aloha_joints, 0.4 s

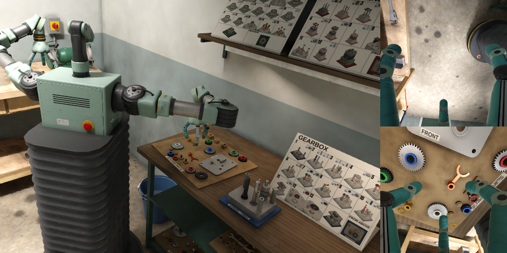R joints 114 94 -120 128 -128 105 49, 295 -455 108, 0 -1 -100, -67 74 -1, 81, tips 0 -49 146, 42 24 146, -42 24 146. L joints 120 64 -100 87 -130 138 -118, 460 450 321, 0 0 -100, 0 -100 0, 142, tips 0 82 147, 71 -41 147, -71 -41 147. Torso joints 355. Base. Camera -1061 -569 842, 89 10 -44, 15 -98 9
[2.091, 1.115, -1.740, 1.524, -2.264, 2.401, -2.058, 1.00, 0.000, 0.082, 0.147, 0.071, -0.041, 0.147, -0.071, -0.041, 0.147, 1.985, 1.646, -2.086, 2.228, -2.243, 1.826, 0.855, 0.57, 0.000, -0.049, 0.146, 0.042, 0.024, 0.146, -0.042, 0.024, 0.146, 0.355, 0.000, 0.000, 0.000]

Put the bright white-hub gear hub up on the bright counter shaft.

[2.093, 1.116, -1.740, 1.526, -2.265, 2.402, -2.058, 1.00, 0.000, 0.082, 0.147, 0.071, -0.041, 0.147, -0.071, -0.041, 0.147, 1.848, 1.312, -2.134, 2.251, -2.164, 1.540, 1.247, 0.57, 0.000, -0.049, 0.146, 0.042, 0.025, 0.147, -0.042, 0.024, 0.146, 0.355, 0.000, 0.000, 0.000]
